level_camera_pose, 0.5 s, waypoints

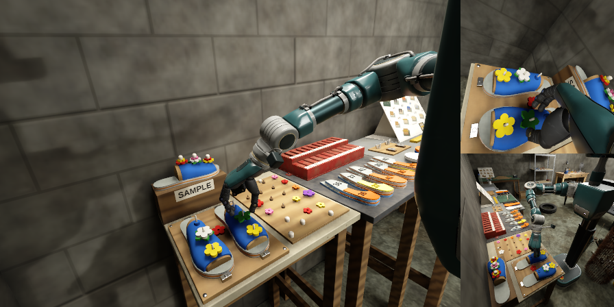R -2 323 490, 0 100 1, -99 0 10, 38, tips 14 21 124, 24 73 126, 6 73 125, -10 43 56, -22 42 51. Base. Camera 419, -3 32 95, 99 10 0
R499581373500600501401500510038t500500500i500500500m500500500r500500500l500500500 B500500500

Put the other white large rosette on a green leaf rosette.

R503573395500600500401500517041t501498500i499502500r500498508l500499506
